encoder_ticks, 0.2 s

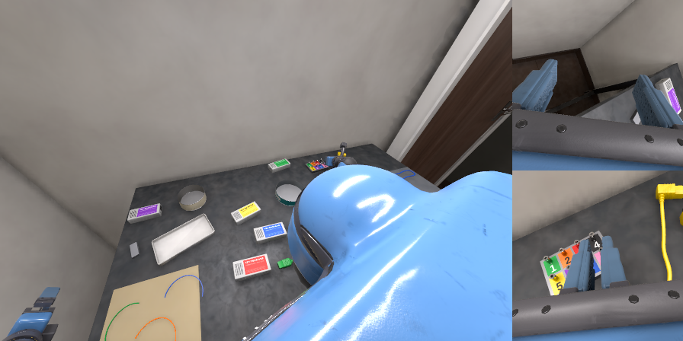R joints 78 40 62 33 -51 142, 330 -925 85, 57 -64 -51, -74 -67 0, 14. L joints 6 0 135 0 -80 -146, 549 263 130, 81 8 -58, 40 -80 45, 94. Torso joints 560. Base. Head -46 41. Camera 89 -61 694, 52 -54 -66, -72 -69 0
2934,2502,2755,2425,1464,3658,14,2115,2049,3581,2049,1137,383,94,560,0,0,2048,1521,2518

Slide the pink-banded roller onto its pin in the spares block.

2948,2465,2876,2389,1367,3706,54,2115,2049,3581,2049,1137,383,94,560,0,0,2048,1522,2519
